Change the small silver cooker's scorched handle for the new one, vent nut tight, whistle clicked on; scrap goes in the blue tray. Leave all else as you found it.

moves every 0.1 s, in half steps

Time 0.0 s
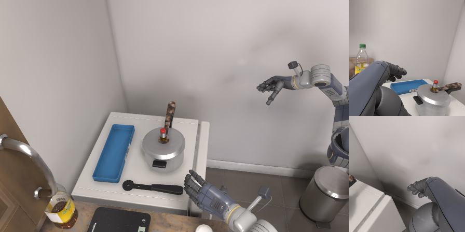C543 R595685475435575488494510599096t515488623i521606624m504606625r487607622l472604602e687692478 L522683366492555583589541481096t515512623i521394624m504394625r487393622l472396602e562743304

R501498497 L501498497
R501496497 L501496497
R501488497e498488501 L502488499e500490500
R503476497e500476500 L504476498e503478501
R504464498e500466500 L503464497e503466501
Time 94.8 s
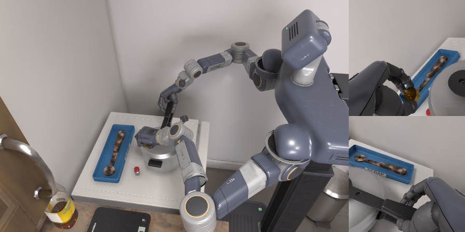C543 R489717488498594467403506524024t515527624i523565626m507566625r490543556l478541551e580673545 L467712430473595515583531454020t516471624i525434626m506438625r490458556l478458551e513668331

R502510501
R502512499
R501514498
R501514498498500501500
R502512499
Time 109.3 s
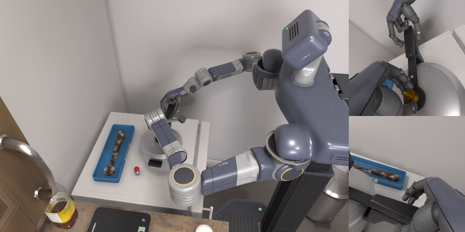C543 R491723494475592469405484526044t515517625i523576625m507576625r490540566l479539560e597685543 L481720451500600500511500401022t516473624i524436625m506436626r490457556l478458551e505667352

L499500498498588501500t499483495i499507498m500508497
L499500498498596501500
L500500500500600500500
L502500499500598500500e498472620
L502500499498594501500
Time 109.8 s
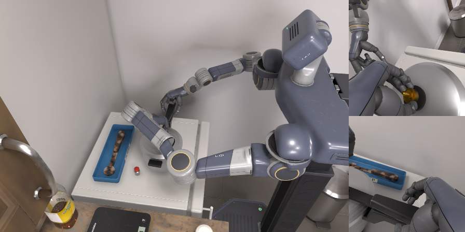C543 R491723494475592469405483526044t515517625i523576625m507576625r490540566l479539560e597685543 L480720451500600501425501434022t516472624i524435625m506435626r490457556l478458551e504672376

L502500499498568501500
L502498499498530501500
hold
hold
Lt498485496
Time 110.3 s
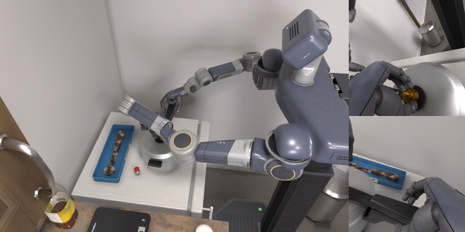C543 R491723494475592469405484526044t515517625i523576625m507576625r490540566l479539560e597685543 L480720451500600501408501460022t516472624i524435625m506435626r490457556l478458551e506669389

L504500499498498501500t499493498i499504499m500504499
Lt500501500i500499500m500499500
L504498499499498502500t500501500i500498500m500498500
Lt500502500i500497500m500497500
Lt500503500i500496500m500496500
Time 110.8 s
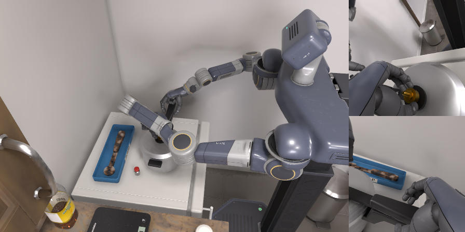C543 R491724495475592469405484526044t515517625i523576625m507576625r490540566l479539560e597685543 L480720451500600501409500458026t517474624i524433625m506434626r490457556l478458551e505669388

L503500497500494500500t499506500i500495500m500493500r500501502l500501502
L503500495500462500500t499504500i500496500m500495500r500503504l500501503e490506445
L503498495500426500500r500502506l501502506
L502498493500408500500r500501503l501501504
L503498495502402499500i499499500r500500502l500500503e503516391
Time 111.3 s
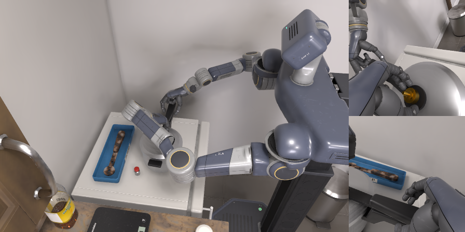C543 R491724495475592469405484526044t515517625i523576625m507576625r490540566l479539560e597685543 L480720451499600499431499428037t516479624i524428625m506427626r490460561l478460556e504672369

L503498497502404499500r500500502l500500502
L504498499502408499500e509488424
L504498501502416499500r500500502
L504498499502424499500r500500502l500500501
L504498499502428499500r500500502
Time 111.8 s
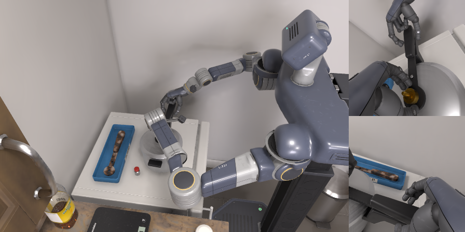C543 R491723495475592469405484526044t515517625i523576625m507576625r490540566l479539560e597685543 L481720451500600500517500401037t516479624i523427625m506427626r490460564l478460558e505668351

L503498497502428499500
L502498499500426500500r500500501l501501501
L502500499500424500500
L502500499502416499500
L502498499502410499500
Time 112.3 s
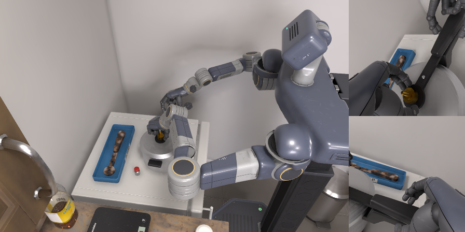C543 R491724494475592469405484526044t515517625i523576625m507576625r490540566l479539560e597685543 L481721451500600500578500438037t516479624i523427625m506427626r490460566l479461560e504660355

L500498500500406500500e491494580
L500498500500402500500
L502498499500400500500
L502500499499398498500e508510604
L501500498499398498500
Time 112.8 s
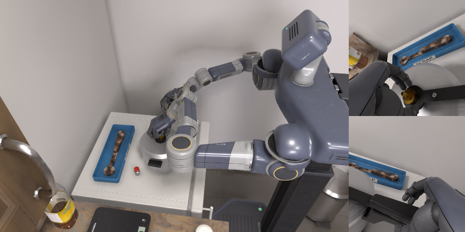C543 R491724495475592469405484526044t515517625i523576625m507576625r490540566l479539560e597686543 L480720452500600501597500525037t516479624i523427625m506427626r490460566l479461560e503661380

L503498497499400498500
L505502496499402498500e526506586
L503502497498402499500e532486586
L501498498500402500500e535490581
L501498498500410500500t499496500i500504500m500505499e536486573
